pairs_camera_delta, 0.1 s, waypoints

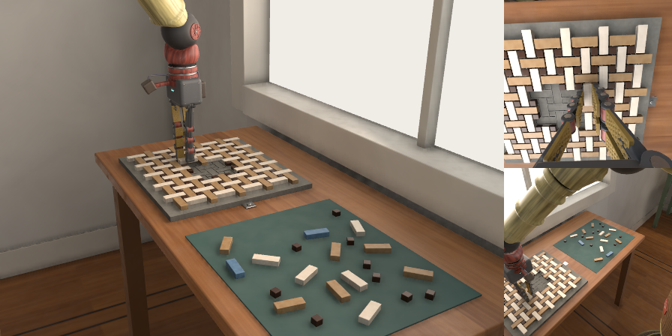R -151 -37 1231, 1 93 38, -48 -33 81, 15. Camera 469, 0 -93 -38

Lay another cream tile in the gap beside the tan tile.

position x=+0 y=+4 z=+0 grip=-3
